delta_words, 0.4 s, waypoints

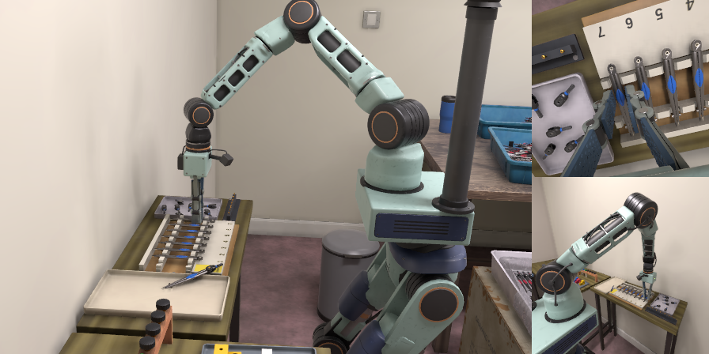R -162 629 1486, -1 100 0, -6 0 -100, 18. Base. Camera 1471, 1 33 94, 100 -4 0

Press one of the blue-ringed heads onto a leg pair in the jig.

R right 1 up 14 away 1 tipaway 0 close 1 B500500500
